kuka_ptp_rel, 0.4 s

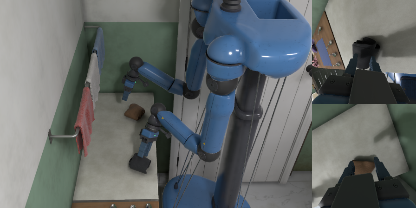R joints 18 -1 118 1 -101 -3, 452 -333 892, 26 -7 -96, -26 -97 0, 60. L joints -50 -5 106 -36 -107 7, 362 73 837, 33 47 -82, -45 -68 -58, 38. Torso joints 698. Base. Camera 364 1187 2014, -4 -79 -62, -100 4 2

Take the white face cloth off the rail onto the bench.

L: PTP_REL {A1 5.56, A2 -1.27, A3 8.20, A4 9.60, A5 -0.47, A6 -1.65}
L: GRIP(43.3)
